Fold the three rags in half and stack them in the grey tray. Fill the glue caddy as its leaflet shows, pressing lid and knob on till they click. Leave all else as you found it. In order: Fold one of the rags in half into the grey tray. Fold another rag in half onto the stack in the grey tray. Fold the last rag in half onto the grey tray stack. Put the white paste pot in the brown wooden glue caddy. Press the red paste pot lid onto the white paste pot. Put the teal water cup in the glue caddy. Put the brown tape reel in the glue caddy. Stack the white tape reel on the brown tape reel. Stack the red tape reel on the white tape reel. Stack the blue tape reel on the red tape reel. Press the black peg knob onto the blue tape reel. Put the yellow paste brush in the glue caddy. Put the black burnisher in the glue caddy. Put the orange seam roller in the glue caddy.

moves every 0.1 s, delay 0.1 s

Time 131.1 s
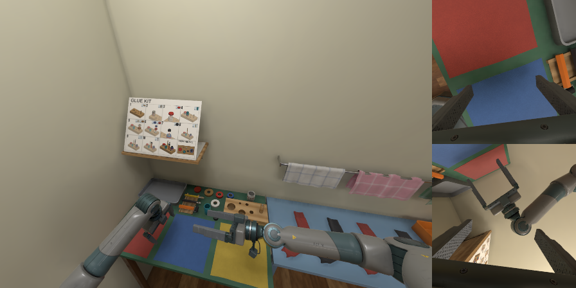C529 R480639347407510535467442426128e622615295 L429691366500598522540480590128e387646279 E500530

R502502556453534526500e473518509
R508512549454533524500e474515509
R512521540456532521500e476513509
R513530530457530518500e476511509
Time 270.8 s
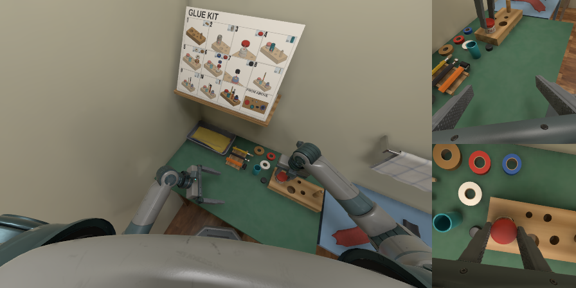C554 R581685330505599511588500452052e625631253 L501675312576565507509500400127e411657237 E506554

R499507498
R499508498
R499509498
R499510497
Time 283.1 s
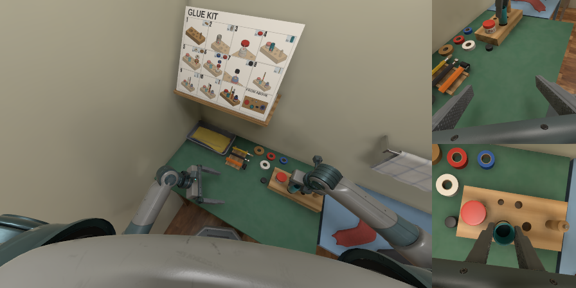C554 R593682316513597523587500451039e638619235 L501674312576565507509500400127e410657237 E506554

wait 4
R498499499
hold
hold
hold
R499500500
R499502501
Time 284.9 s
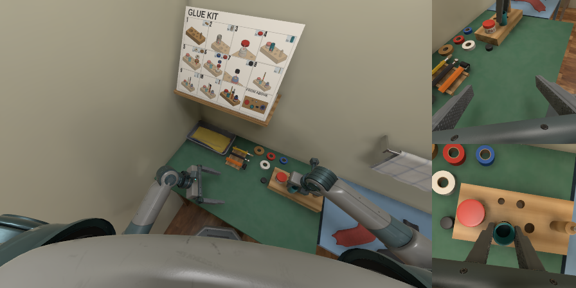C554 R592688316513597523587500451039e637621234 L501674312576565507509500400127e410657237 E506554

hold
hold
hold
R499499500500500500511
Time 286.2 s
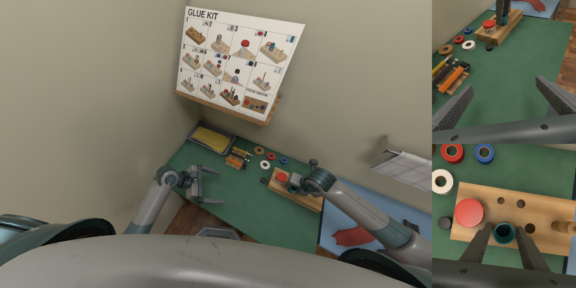C554 R592689316513597523587500451050e636621234 L501674312576565507509500400127e410657237 E506554

R496473507499500500500
R494478517498500501508
R491485530497500501500
R489490540497500502508
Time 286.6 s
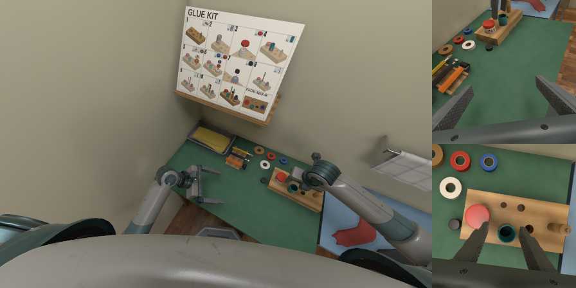C554 R591680319512597522587500451061e637619238 L501674312576565507509500400127e410657237 E506554

R487492545496500502500
R487493547496500502504
R486496546496500502500
R484501545497500502500
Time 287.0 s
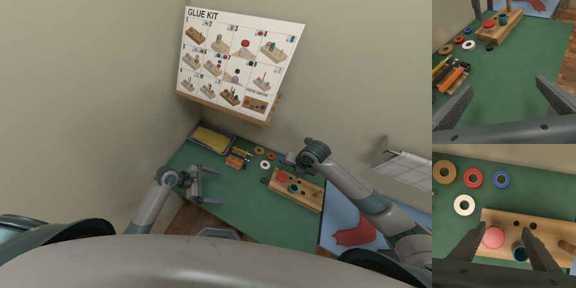C554 R588678332510598517587500451074e631624253 L501674312576565507509500400127e410657237 E506554

R483508543498500501500
R481514542498500501500
R480518541498500501500
R479519541498500501500
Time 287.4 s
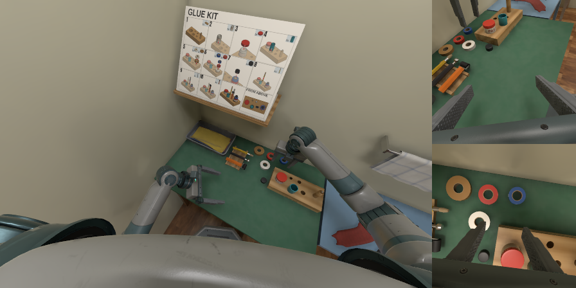C554 R582681350508599513587500451074e622628268 L501674312576565507509500400127e411657236 E506554

R479519540498500501500
R479519539498500501500
R479518537499500501500
R480516533499500501500
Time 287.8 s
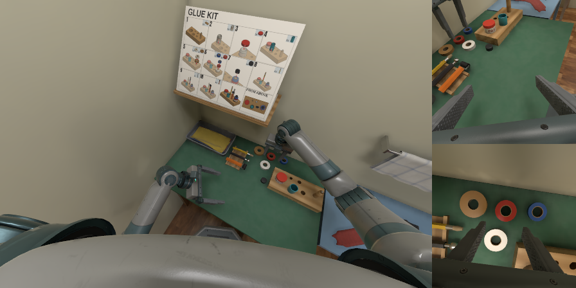C554 R575689364506599509587499451074e611630280 L501674312576565507509500400127e411657236 E506554

R481512528500500501500
R481510524
R481509521
R482508520
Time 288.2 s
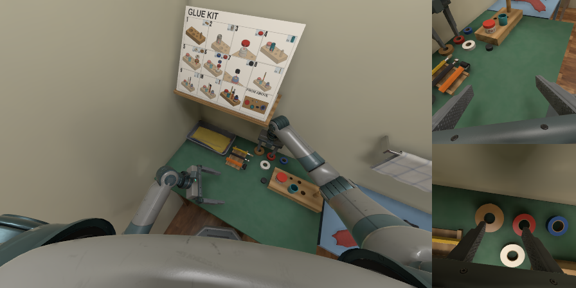C554 R569694373505600508587500451074e601630289 L501674312576565507509500400127e411657236 E506554

R485506517
R488504513
hold
hold
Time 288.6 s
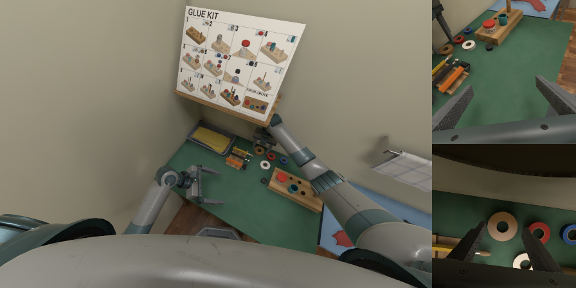C554 R564696379505599509587500451074e595629295 L501674312576565507509500400127e411657236 E506554

hold
hold
R500500499
hold
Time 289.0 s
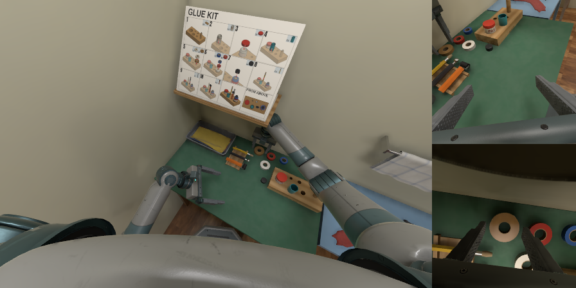C554 R563696380505599509587500451074e594629295 L501674312576565507509500400127e411657236 E506554

R500503500
R500506500
R501508500
R501509499
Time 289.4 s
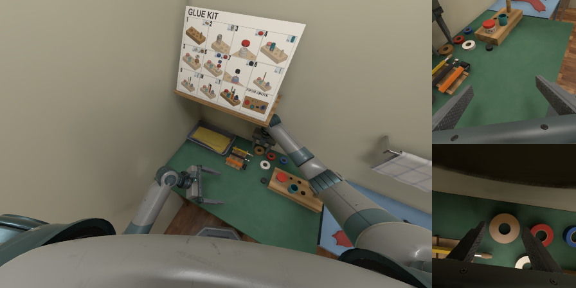C554 R563697380505599509587500451074e593629295 L501674312576565507509500400127e411657236 E506554

R501509500
R500509499
R500506500
hold
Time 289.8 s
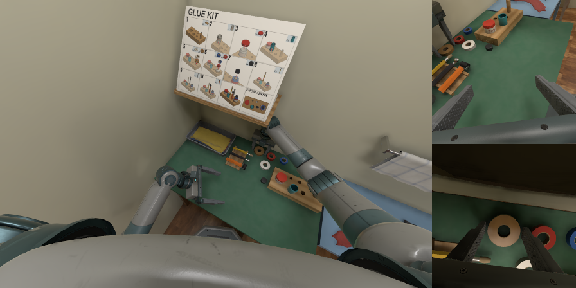C554 R564701380505599509587500451074e592630295 L501674312576565507509500400127e411657236 E506554

hold
hold
R500498499500500500496
hold
hold
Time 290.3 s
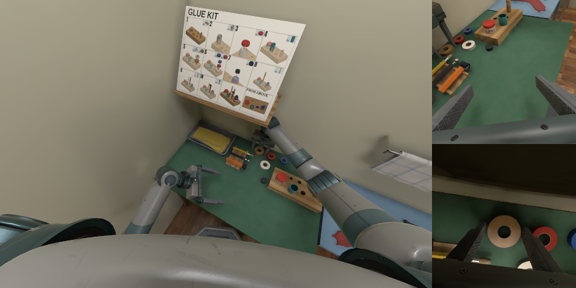C554 R564702380505599509587500451074e592630295 L501674312576565507509500400127e411657236 E506554

R500499499500500500496
hold
R500499499501500500496
hold
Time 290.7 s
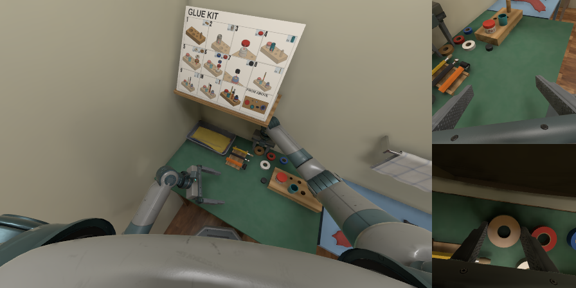C554 R564701380505599509587500451063e592630295 L501674312576565507509500400127e411657236 E506554

R499499499500500500496
hold
hold
hold
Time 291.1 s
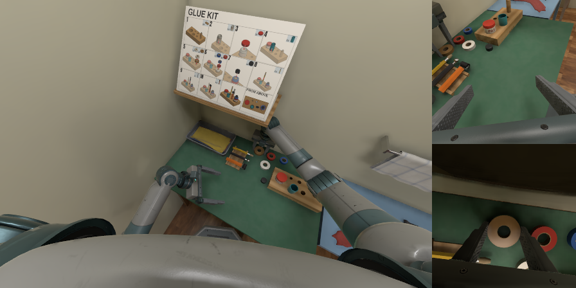C554 R564701380505599509587500451063e592630295 L501674312576565507509500400127e411657236 E506554

hold
R501496499e504496502
R501492498
R503486498
R503482496
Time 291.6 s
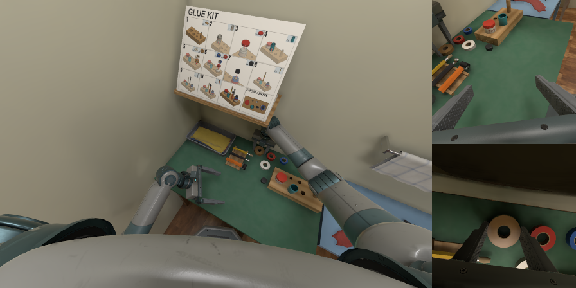C554 R564700380505599509587500451063e593629295 L501674312576565507509500400127e411657236 E506554

R508480491
R514481486
R523483479
R530485474
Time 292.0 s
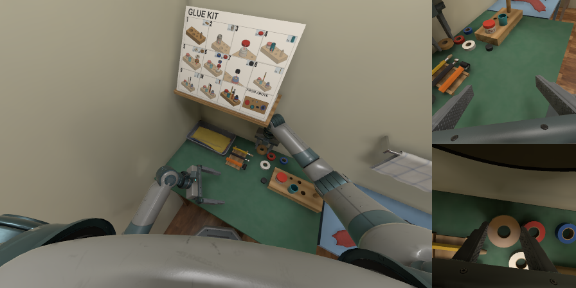C554 R567694377505599509587500451063e597629294 L501674312576565507509500400127e411657236 E506554

R533485471
R534485469
R534484469
R534484467
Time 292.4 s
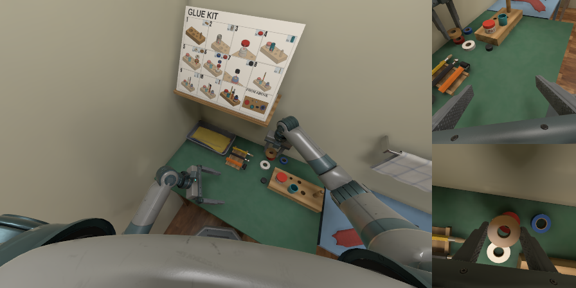C554 R578689368505599509587500451063e608628285 L501674312576565507509500400127e410657236 E506554

R535483465
R535482463
R535482462
R534481462
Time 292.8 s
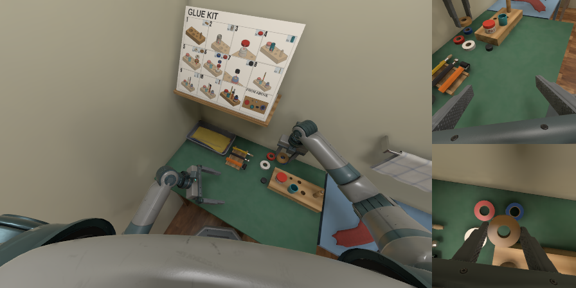C554 R589684357505599509587500451063e620626274 L501674312576565507509500400127e410657236 E506554

R534481461
R534481461
R534482461e534475463
R532483462
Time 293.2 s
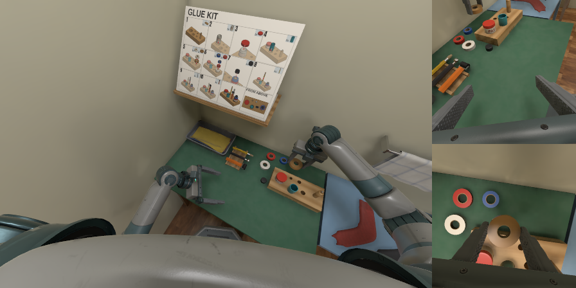C554 R602677343505599509587500451063e632620261 L501674312576565507509500400127e410657236 E506554

R527486462
R521490462
R517495461
R515497461
